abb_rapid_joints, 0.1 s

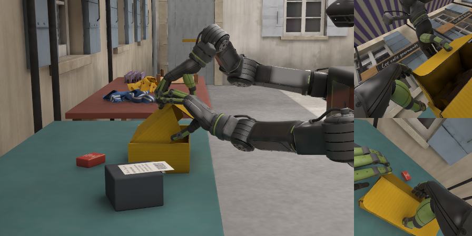R joints 98 12 -68 81 56 -98 61, 571 -7 169, 4 -1 -100, 100 -1 4, 72, tips 15 4 124, 21 92 126, 4 90 125, -13 89 122, -27 89 109. L joints 88 57 -99 115 -44 -38 117, 587 127 153, 86 -35 -37, -27 30 -92, 87, tips 17 4 124, 21 -97 126, 4 -98 125, -12 -99 121, -27 -96 107. Torso joints 233. Base. Camera 541 1395 390, 2 -98 -18, -100 -2 -1
T_ROB_R: MoveAbsJ [97.5,12.0,-68.4,80.8,56.4,-97.5,60.8], vmax, fine, tool0;
T_ROB_R: g_MoveTo 72.1;
T_ROB_R: Set_thumb [15.2,3.6,124.2];
T_ROB_R: Set_index [21.2,91.7,125.7];
T_ROB_R: Set_middle [4.0,89.7,125.0];
T_ROB_R: Set_ring [-12.6,89.4,121.7];
T_ROB_R: Set_little [-27.1,89.0,109.2];
T_ROB_L: MoveAbsJ [87.9,57.1,-98.8,115.1,-44.1,-38.3,117.3], vmax, fine, tool0;
T_ROB_L: g_MoveTo 86.7;
T_ROB_L: Set_thumb [17.4,4.4,124.4];
T_ROB_L: Set_index [21.1,-96.5,125.9];
T_ROB_L: Set_middle [3.9,-98.2,125.4];
T_ROB_L: Set_ring [-12.5,-98.7,121.4];
T_ROB_L: Set_little [-27.0,-95.9,106.5];
Set_torso [233.3];
Set_base [0.0,0.0,0.0];

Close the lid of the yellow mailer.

T_ROB_R: MoveAbsJ [95.8,14.1,-69.8,86.8,52.2,-96.0,64.4], vmax, fine, tool0;
T_ROB_R: g_MoveTo 51.9;
T_ROB_R: Set_thumb [15.3,11.5,124.2];
T_ROB_R: Set_index [21.2,87.4,125.6];
T_ROB_R: Set_middle [4.1,88.4,125.2];
T_ROB_R: Set_ring [-12.6,85.9,121.7];
T_ROB_R: Set_little [-27.1,87.5,109.1];
T_ROB_L: MoveAbsJ [88.1,61.0,-98.9,117.2,-42.2,-39.7,116.2], vmax, fine, tool0;
T_ROB_L: g_MoveTo 63.5;
T_ROB_L: Set_thumb [15.3,-8.6,124.4];
T_ROB_L: Set_index [20.8,-85.4,125.7];
T_ROB_L: Set_middle [3.9,-85.8,125.4];
T_ROB_L: Set_ring [-12.5,-85.7,121.4];
T_ROB_L: Set_little [-27.6,-82.8,109.3];
